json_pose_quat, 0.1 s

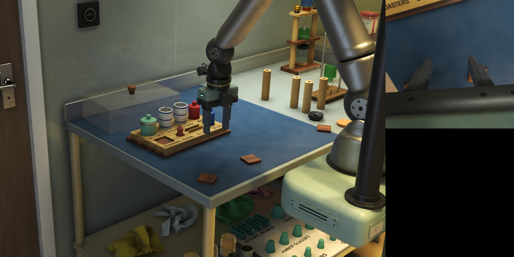R 445 96 90, 0 0 -100, -12 -99 -1, 57. Camera -627 1219 738, 66 -64 -39, -68 -73 3
{"arm": {"position": [0.445, 0.096, 0.090], "rotation": [0.003, -0.998, 0.061, -0.002], "gripper": 0.057}}

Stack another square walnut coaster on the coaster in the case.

{"arm": {"position": [0.402, 0.069, 0.078], "rotation": [-0.002, -0.997, 0.083, -0.001]}}
